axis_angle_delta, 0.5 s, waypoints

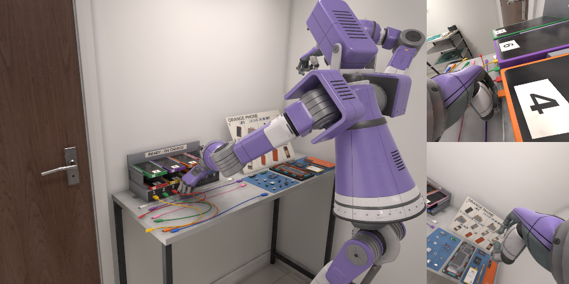R 397 -273 1332, 0 0 -100, 100 0 0, 11, tips 17 28 106, 17 66 108, 6 43 74, -10 40 66. L 543 312 857, 33 4 -94, 18 -98 2, 0, tips 15 -42 102, 19 -53 105, 6 -43 71, -10 -40 63. Base. Camera -478 1001 1428, 74 -61 -27, -63 -77 1

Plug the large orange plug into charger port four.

right position: 0.2 0.0 -0.1; rotation: 0.18 0.98 0.03 0.1; gripper: 1.2; thumb: 0.0 0.0 -0.1; index: 0.0 0.0 0.0; middle: 0.0 0.0 0.0; ring: 0.0 0.0 0.1
left position: 1.2 0.0 0.2; rotation: -0.01 -0.24 0.97 1.1; thumb: 0.3 0.2 0.3; index: 0.0 0.2 0.1; middle: 0.0 0.0 -0.5; ring: 0.0 -0.1 -0.4
base: 0.0 0.0 0.0
